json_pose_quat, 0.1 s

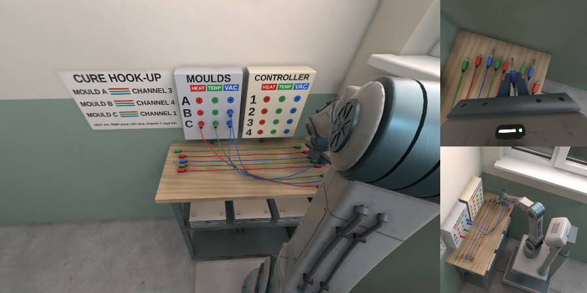R 430 -277 82, 17 -46 -87, -93 -35 0, 13. Base. Camera 7 146 539, 76 -4 -65, -6 -100 0
{"arm": {"position": [0.430, -0.277, 0.082], "rotation": [0.147, 0.796, -0.549, 0.210], "gripper": 0.013}, "base": [0.000, 0.000, 0.000]}

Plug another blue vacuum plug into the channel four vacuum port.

{"arm": {"position": [0.433, -0.258, 0.101], "rotation": [0.115, 0.861, -0.441, 0.225], "gripper": 0.000}}
